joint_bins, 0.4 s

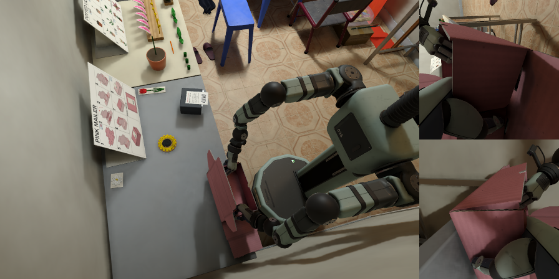R joints 98 -2 -9 86 -51 22 -104, 551 -84 28, 62 6 -78, -2 100 5, 5, tips 14 29 105, 19 46 104, 3 48 104, -10 49 102. L joints 99 -2 -15 87 -52 27 -106, 562 131 29, 68 4 -74, -2 100 4, 0, tips 12 -32 104, 15 -43 106, 4 -42 104, -9 -39 101. Torso joints 779. Base. Camera 742 226 1161, -14 -39 -91, -97 24 4

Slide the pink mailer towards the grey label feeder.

114 140 126 105 104 111 123 0 128 128 128 127 129 128 128 129 128 128 128 128 128 128 128 127 129 127 129 0 128 128 128 128 128 128 128 128 128 128 127 129 128 128 128 128
